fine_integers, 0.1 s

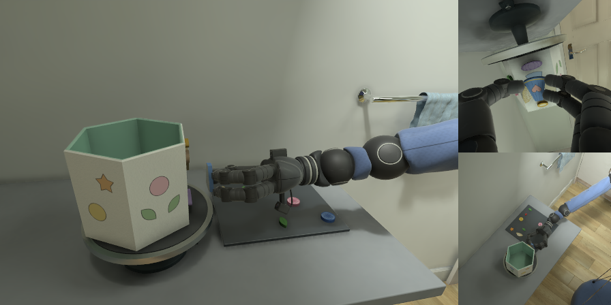R 728 -83 147, 33 94 -2, -89 32 33, 32, tips 0 -29 159, 15 26 160, -15 26 160. Camera 346 129 408, 76 -50 -42, -54 -84 2
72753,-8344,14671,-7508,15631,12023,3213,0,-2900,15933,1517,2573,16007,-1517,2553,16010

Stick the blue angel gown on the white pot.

72905,-7931,14551,-7409,15546,12044,1757,0,-2398,15739,1517,2152,15846,-1517,2185,15876
